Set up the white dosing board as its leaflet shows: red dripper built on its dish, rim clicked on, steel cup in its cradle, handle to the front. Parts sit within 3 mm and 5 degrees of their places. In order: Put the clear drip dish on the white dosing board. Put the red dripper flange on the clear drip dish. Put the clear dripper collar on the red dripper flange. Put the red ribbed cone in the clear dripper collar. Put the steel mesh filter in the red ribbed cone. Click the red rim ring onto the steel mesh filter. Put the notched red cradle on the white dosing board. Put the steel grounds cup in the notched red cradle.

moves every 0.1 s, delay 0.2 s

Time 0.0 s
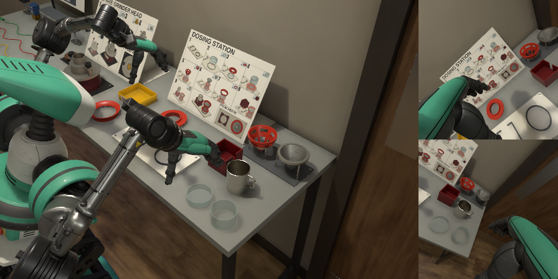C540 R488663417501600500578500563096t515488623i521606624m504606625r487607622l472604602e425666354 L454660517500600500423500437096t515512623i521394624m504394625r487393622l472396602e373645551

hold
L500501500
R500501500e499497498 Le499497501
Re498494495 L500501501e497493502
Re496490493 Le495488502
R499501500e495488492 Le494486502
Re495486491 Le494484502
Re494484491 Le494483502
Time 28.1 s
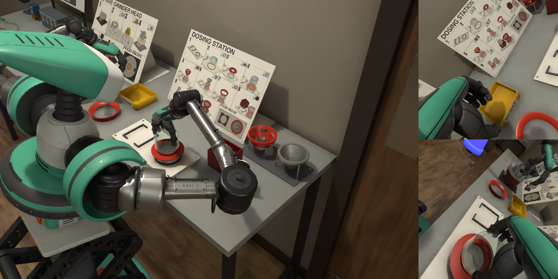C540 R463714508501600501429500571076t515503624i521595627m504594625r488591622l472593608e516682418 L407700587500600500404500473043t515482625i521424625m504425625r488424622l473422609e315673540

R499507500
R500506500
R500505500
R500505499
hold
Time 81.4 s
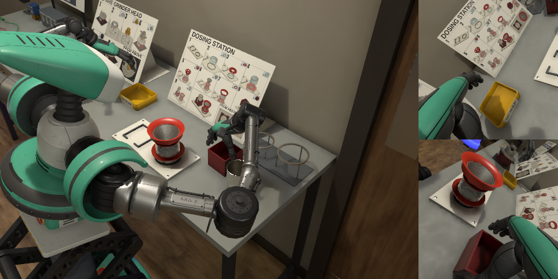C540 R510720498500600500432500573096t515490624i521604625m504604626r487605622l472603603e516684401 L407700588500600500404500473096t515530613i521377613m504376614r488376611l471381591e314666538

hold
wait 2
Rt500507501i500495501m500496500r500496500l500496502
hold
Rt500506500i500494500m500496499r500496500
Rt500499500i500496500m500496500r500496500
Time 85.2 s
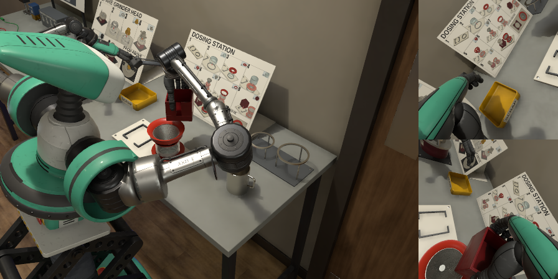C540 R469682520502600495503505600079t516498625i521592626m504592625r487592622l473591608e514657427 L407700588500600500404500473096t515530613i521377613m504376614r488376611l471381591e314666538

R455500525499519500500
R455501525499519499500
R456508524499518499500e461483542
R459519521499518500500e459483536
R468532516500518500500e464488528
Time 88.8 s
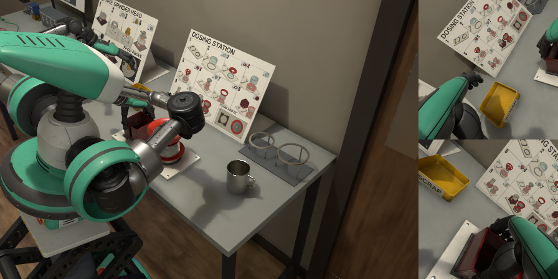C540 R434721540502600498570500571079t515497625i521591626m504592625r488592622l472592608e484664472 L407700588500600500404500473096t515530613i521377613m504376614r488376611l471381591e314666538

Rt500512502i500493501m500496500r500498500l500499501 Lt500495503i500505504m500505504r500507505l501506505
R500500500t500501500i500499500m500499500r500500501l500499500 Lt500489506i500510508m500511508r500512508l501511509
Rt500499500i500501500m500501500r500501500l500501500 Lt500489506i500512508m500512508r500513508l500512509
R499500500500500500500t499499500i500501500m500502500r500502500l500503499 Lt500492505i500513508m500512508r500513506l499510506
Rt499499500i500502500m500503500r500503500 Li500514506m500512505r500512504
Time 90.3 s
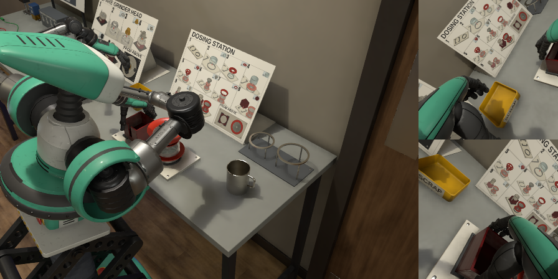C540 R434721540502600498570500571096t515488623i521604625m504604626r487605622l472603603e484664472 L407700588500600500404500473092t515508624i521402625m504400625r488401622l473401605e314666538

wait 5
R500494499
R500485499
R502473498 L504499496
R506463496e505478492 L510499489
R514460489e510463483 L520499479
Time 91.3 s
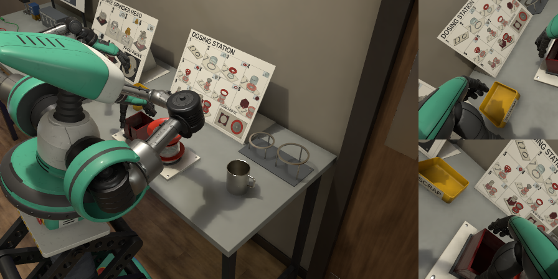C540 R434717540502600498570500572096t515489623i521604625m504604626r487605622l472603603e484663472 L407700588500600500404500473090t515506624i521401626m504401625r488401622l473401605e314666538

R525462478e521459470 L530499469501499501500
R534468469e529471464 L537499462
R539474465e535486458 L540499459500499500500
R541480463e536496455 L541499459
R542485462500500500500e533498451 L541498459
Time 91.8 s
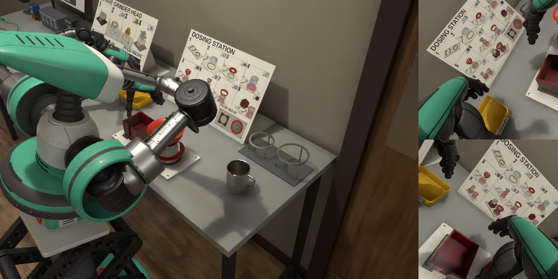C540 R445699530502600499570499572096t515490623i521604625m504604626r487605622l472603603e492648461 L421700574499600500404500472090t515506624i521401626m504401625r488401622l473401605e317665543

R543490462 L541499459500499500500
R544494461 L540498459
R544499460 L540498459500499500500
R544501460499500501500 L541498459
R544501461e513514437 L541499458500499500500e568511525
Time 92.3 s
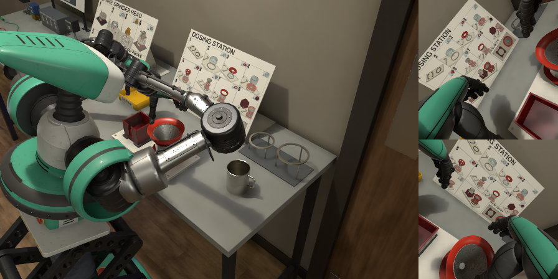C540 R467693510502600500570499572096t515490623i521604625m504604626r487605622l472603603e509648435 L442699553500600500404500471090t515506624i521401626m504401625r488401622l473401605e335670559

R543501461e507515436 L541499458e570507518
R543501461e501520436 L540498459500499500500e572503510
R543501460 L540498458500499500500
R544500460 L541499458
R543500460 L541499458500499499500
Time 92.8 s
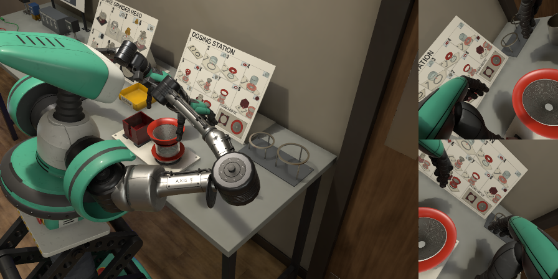C540 R490693490501600499570500572096t515490623i521604625m504604626r487605622l472603603e515657402 L463698532499600500405499469090t515506624i521401626m504401625r488401622l473401605e370675571

R543500461 L540498459
R543501461 L540498459500499500500e559492479
R543501461 L540500459e555491475
R543501460 L540502458500499499500e550493472
R543501460501500500500 L540504459e546495468
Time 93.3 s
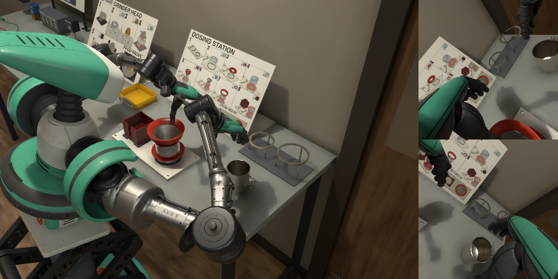C540 R512694470501600499570500572096t515490623i521604625m504604626r487605622l472603603e506666372 L485698510499600500406499467090t515506624i521401626m504401625r488401622l473401605e404674565

R543500461 L540506459
R543500461500501500500 L540508460500499499500
R543501461 L540511460
R542504462 L539513461e531497460
R540507463 L536516463e525487462
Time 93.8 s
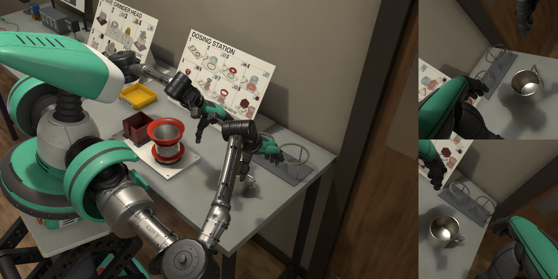C540 R535694450500600500570500572096t515490623i521604625m504604626r487605622l472603603e492671356 L506701489499600501406499466090t515506624i521401626m504401625r488401622l473401605e429671548

R532510470 L529517470e517482469
R521513480 L519517481499499499500e510488479
R510512490 L509513492
R503506497 L503507499
L501501501
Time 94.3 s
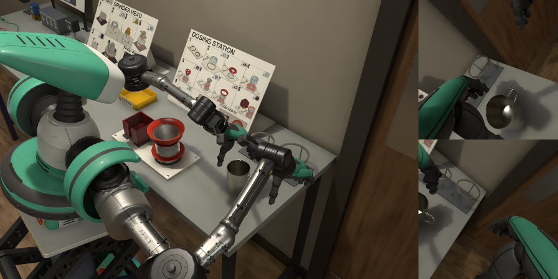C540 R551699435500600500570500572096t515490623i521604625m504604626r487605622l472603603e487672352 L521709474499600501406499465090t515506624i521401626m504401625r488401622l473401605e441666530

hold
hold
hold
R500499500 L503507499
L505514498
L504521498
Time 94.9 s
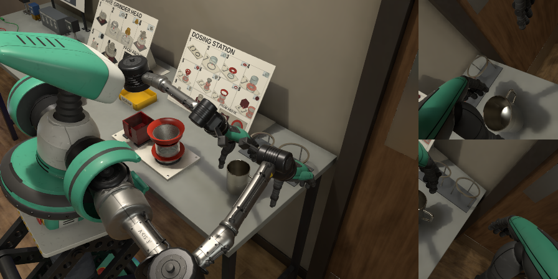C540 R552700434500600500570500571096t515490623i521604625m504604626r487605622l472603603e486672351 L522710474500600500406500465090t515506624i521401626m504401625r488401622l473401605e441667529

L502523499
L500519499
L499513500
L499506500
L500502500
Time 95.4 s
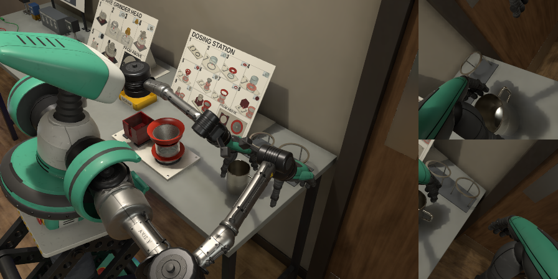C540 R552700434500600500570500571096t515490623i521604625m504604626r487605622l472603603e486672351 L523720473500600500406500465090t515506624i521401626m504401625r488401622l473401605e442672528

hold
hold
Lt500496500i500502500m500504500r500503500l500501501
Lt500494500i500504500m500506500r500505500l500503501
Lt500494500i500504500m500506500r500505500l500504502
Lt500494500i500504500m500506500r500505500l500505502
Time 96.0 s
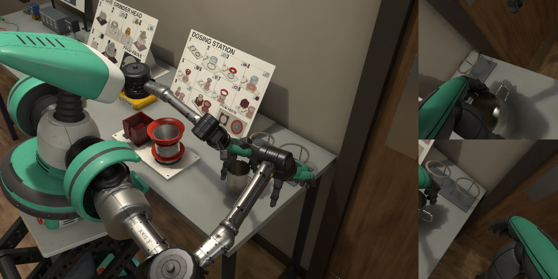C540 R552700434500600500570500571096t515490623i521604625m504604626r487605622l472603603e486672351 L523722473500600500406500465086t515503624i521402626m504403625r488402622l473402606e442672528

Lt500494500i500504500m500506500r500505500l499505502
Lt500494500i500504499m500505500r500505500
Lt500494500i500504500m500505500r500505500l500506501
Lt500499500i500505500m500500501r500505500
Li500506500r500505500l500503500
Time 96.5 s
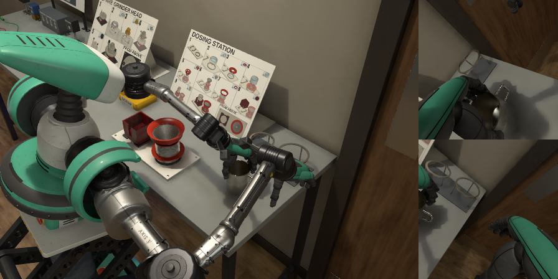C540 R552700434500600500570500571096t515490623i521604625m504604626r487605622l472603603e486672351 L523722473500600500406500465069t515495624i521410625m504411625r488411621l472411609e442672528

Lr500505500l500503500
Lt500497500i500501500r500502500l500500499
Lt500490500i500502500m500502499l500499500
Lt500484500i500505500m500504499
Lt500484499i500507500r500501500
L500498500t500484499i500509500m500506500r500503500l500501500
L500492500l500502500
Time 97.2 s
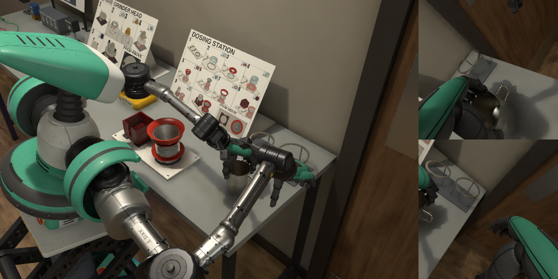C540 R552700434500600500570500571096t515490623i521604625m504604626r487605622l472603603e486672351 L523722473500600500406500465065t515492624i521413625m504411625r488416621l472414609e442672528

L498484501e499490502
L492473505500505500500e494485511
L486463510500510500500e488481521
L479457516500515499500e481479531
L473458519500517500500e476481535
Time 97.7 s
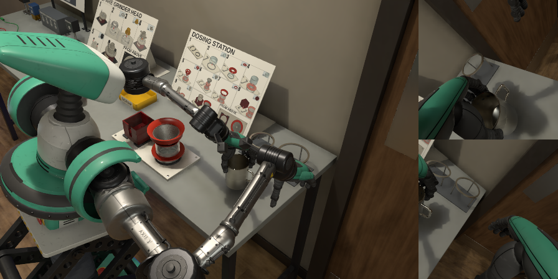C540 R552700434500600500570500571096t515490623i521604625m504604626r487605622l472603603e486672351 L521714474500600500405500469065t515492624i521413625m504411626r488416622l473416610e441669530

L470459521500518500500e473485535
L470460521500519501500
L470462521500520501500
L470465522500520501500
L468471523500519500500
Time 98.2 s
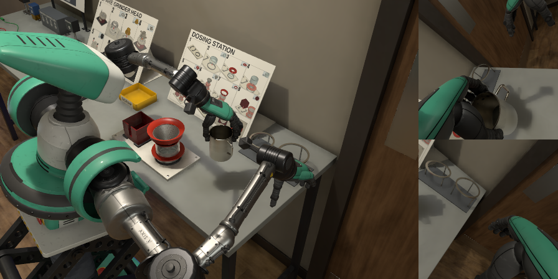C540 R552700435500600500570500571096t515490623i521604625m504604626r487605622l472603603e486672351 L507693484500600500400500500065t515492624i521413625m504411626r488417622l473416610e429661546

L467477524500519500500
L465484525500519501500e467506524
L464489526500520501500
L463494527500520501500
L462499527500519501500
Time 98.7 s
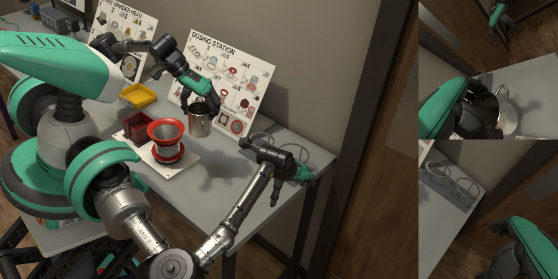C540 R552700435500600500570500571096t515490623i521604625m504604626r487605622l472603603e486672351 L490681496501600501406501533065t515492624i521413625m504411626r487417622l473416610e413662559

L462500527500519501500
L463500527500519501500
L463500527500520501500e463512511
L462500528500520501500
L460500528500519501500
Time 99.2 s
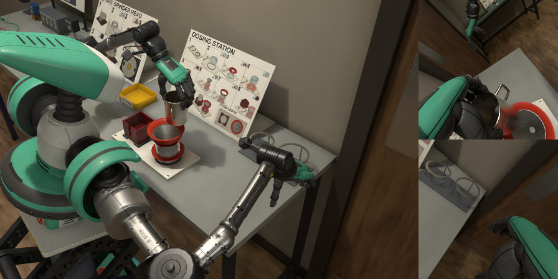C540 R552700435500600500570500571096t515490623i521604625m504604626r487605622l472603603e486672351 L471680510501600501422500563065t515492624i521413625m504411626r487417622l473416610e394669568

L460500529500519501500
L459501530500519501500
L458502531500519501500
L458506530500519501500e464504498
L462512527500517501500e465502496
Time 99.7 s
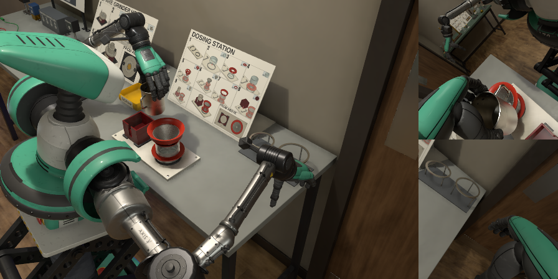C540 R552700435500600500570500571096t515490623i521604625m504604626r487605622l472603603e486672351 L450680524502600501448500585065t515492624i521413625m504411626r487417622l473416610e376675571

L473523519500515502500
L484532512500513502500
L493532506500509501500
L498524502
L499513500500501500500
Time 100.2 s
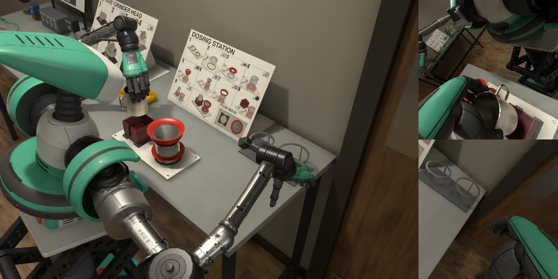C540 R552700434500600500570500571096t515490623i521604625m504604626r487605622l472603603e486672351 L436691535501600500473500596065t515492624i521413625m504411626r487417622l473416610e360678569

hold
hold
L500499500
L500500500
L499503501501499501500
L499507503501498501500
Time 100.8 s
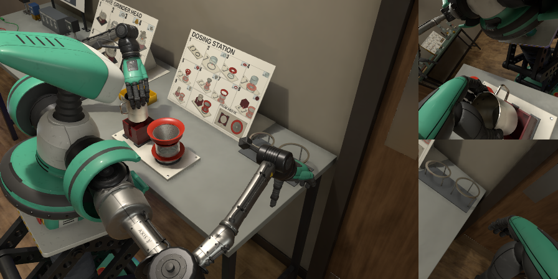C540 R552700435500600500570500571096t515490623i521604625m504604626r487605622l472603603e486672351 L435695535501600500475500597065t515492624i521413625m504411626r487417622l473416610e357679569

L499507503501497501500
L499506502
L500507501
L500509500
L500512500
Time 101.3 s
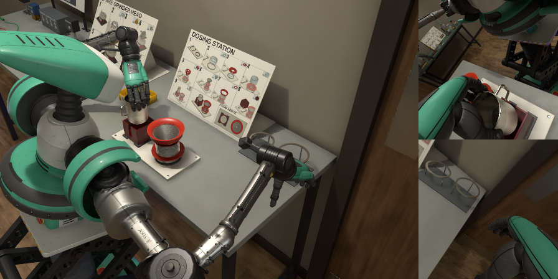C540 R552700435500600500570500571096t515490623i521604625m504604626r487605622l472603603e486672351 L435699536499600502472498596065t515492624i521413625m504411626r487417622l473416610e355679568

L500514500
L500517500500499500500t501485499i499509500r501503500
L499519500
L500519500
L500517500
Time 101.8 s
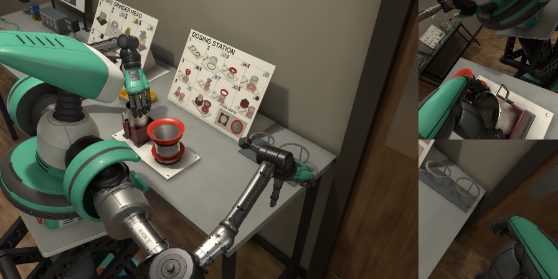C540 R552700435500600500570500571096t515490623i521604625m504604626r487605622l472603603e486672351 L435706536499600501471498596065t516492624i521413625m504411626r488417622l473416610e353681567

L500513500
L499509500
L499505500
hold
L500502500
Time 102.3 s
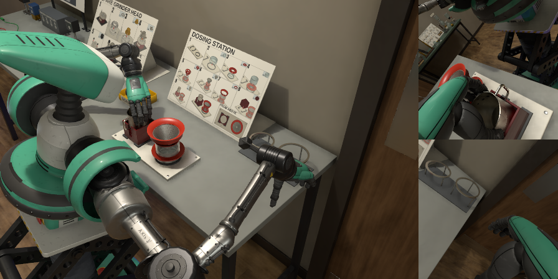C540 R552700435500600500570500571096t515490623i521604625m504604626r487605622l472603603e486672351 L435713536499600501471498596065t516492624i521414625m504412626r488417622l473416610e351682567

hold
Lt499488500i499506500m501504500
Lt500496500i500502500m500501500r500501500
Lt500501500i500499500m500499500r500499500
Lt500501500r500498500l500498500
Lt500501500i500498500m500498500r500498500
Lt500502500i500497500m500497500r500497500l500497500
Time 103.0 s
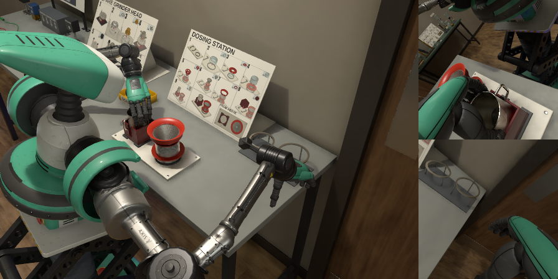C540 R552700434500600500570500571096t515490623i521604625m504604626r487605622l472603603e486672351 L435714536499600502471498596067t516494624i521413625m504411626r488416622l473416610e351682567

Lt500506500i500494500m500494500r500493500l501497500
Lt499511500i500490500m500490500r500486500l500490497
Lt499509500m500493500l500489496
Lm500497500l499491496
L500498500
L500490500
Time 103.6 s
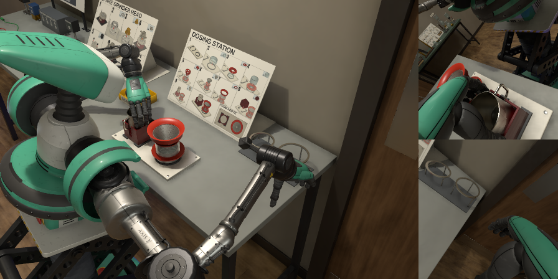C540 R552700435500600500570500571096t515490623i521604625m504604626r487605622l472603603e486672351 L435714536499600502471498596088t516505624i521402625m504401626r488403622l473406607e351682567

L499480499
L499471496e505492503
L497467491
L494469478
L490473465
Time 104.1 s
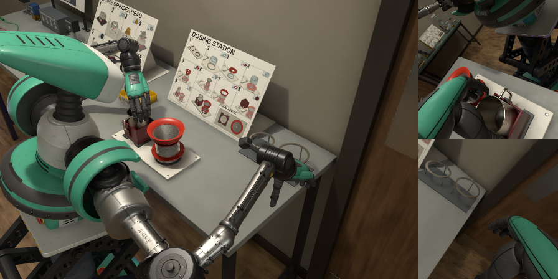C540 R552700435500600500570500571096t515490623i521604625m504604626r487605622l472603603e486672351 L435707535499600502471498596090t515506624i521401625m504401626r488401622l473403606e352680567

L488478457
L488480457
L490486465
L493492476
L497497488
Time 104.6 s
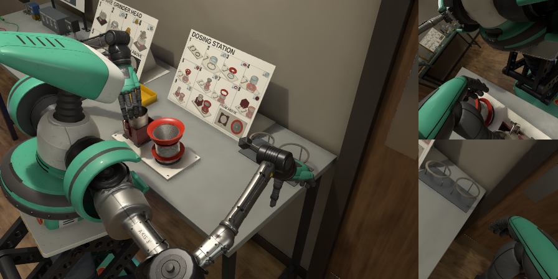C540 R552700434500600500570500571096t515490623i521604625m504604626r487605622l472603603e486672351 L430693518499600502471498596090t515506624i521401625m504401626r488401622l473403606e356677569

hold
hold
L500500500
hold
hold
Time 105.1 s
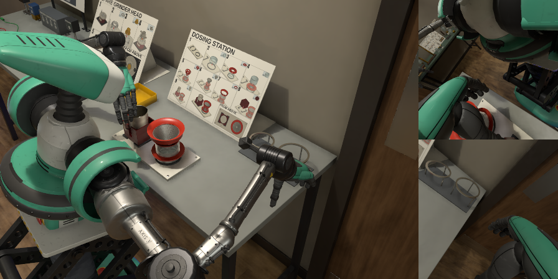C540 R552700435500600500570500571096t515490623i521604625m504604626r487605622l472603603e486672351 L429691512499600502471498596090t515506624i521401625m504401626r488401622l473403606e358677569

hold
hold
hold
hold
hold
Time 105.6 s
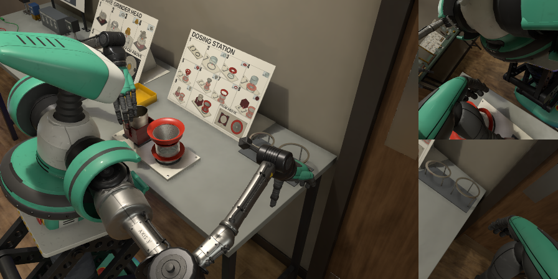C540 R552700435500600500570500571096t515490623i521604625m504604626r487605622l472603603e486672351 L429691512499600501471499596090t515506624i521401625m504401626r488401622l473403606e358677569

done
